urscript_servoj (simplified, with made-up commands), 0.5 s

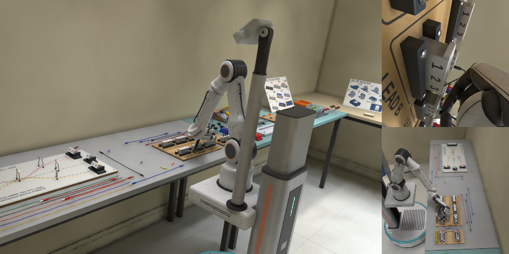R joints 14 15 140 -141 68 62, 470 -336 63, -19 -91 -36, 98 -20 0, 0, tips 22 55 154, 26 76 157, 9 64 89, -15 61 80, -31 60 72. Torso joints 414. Base. Camera -759 1368 785, 60 -74 -31, -74 -66 12
servoj([0.2485, 0.2539, 2.4505, -2.4556, 1.1832, 1.0903])
rq_move(255)
set_thumb([0.022, 0.055, 0.154])
set_index([0.026, 0.076, 0.157])
set_middle([0.009, 0.064, 0.089])
set_ring([-0.015, 0.061, 0.080])
set_little([-0.031, 0.060, 0.072])
set_torso([0.414])
set_base([0.000, 0.000, 0.0000])

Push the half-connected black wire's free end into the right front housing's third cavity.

servoj([0.2506, 0.2831, 2.4553, -2.4823, 1.2050, 1.1160])
set_thumb([0.028, 0.078, 0.142])
set_index([0.031, 0.054, 0.142])
set_ring([-0.015, 0.061, 0.079])
set_little([-0.031, 0.060, 0.073])
set_base([0.000, 0.000, -0.0002])
